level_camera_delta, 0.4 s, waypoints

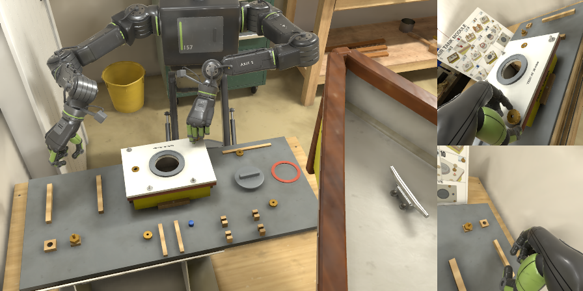R -424 905 851, 0 100 0, -69 0 -73, 10, tips 17 29 107, 17 65 108, 6 43 74, -10 40 66, -21 39 59. L -65 962 1025, 0 100 -1, 37 1 93, 19, tips 16 -23 124, 15 -70 126, 6 -43 74, -10 -40 66, -21 -39 59. Base. Camera 1095, 1 70 71, 100 -1 0

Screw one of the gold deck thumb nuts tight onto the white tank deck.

R499501500500500500501t500500500i501500500m500500500r500500500l500500500 L499500500499397501501t501500500i501500500m500500500r500500500l500500500 B500500500
